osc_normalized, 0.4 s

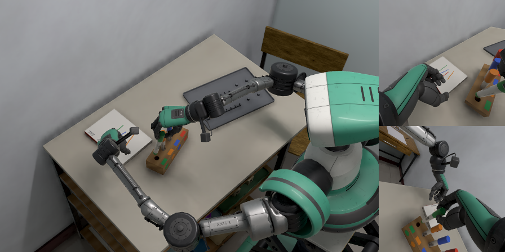R 533 199 205, 28 11 -95, 72 63 28, 8, tips 15 36 123, 25 61 126, 6 57 125, -10 43 56, -22 42 51. L 633 279 126, -16 -38 -91, -93 36 1, 25, tips 15 -27 124, 21 -67 126, 4 -67 125, -12 -67 121, -28 -69 110. Base. Camera -81 869 1486, 36 -47 -80, -77 -64 3

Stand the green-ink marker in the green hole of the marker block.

[-0.044, -0.009, -0.080, 0.000, 0.000, 0.000, 1.00, 0.000, 0.000, 0.000, 0.000, 0.000, 0.000, 0.000, 0.000, 0.000, 0.000, 0.000, 0.000, 0.000, 0.000, 0.000, 0.000, 0.000, 0.000, 0.000, 0.000, 0.000, 0.47, 0.000, 0.000, 0.000, 0.000, 0.000, 0.000, 0.000, 0.000, 0.000, 0.000, 0.000, 0.000, 0.000, 0.000, 0.000, 0.000, 0.000, 0.000]
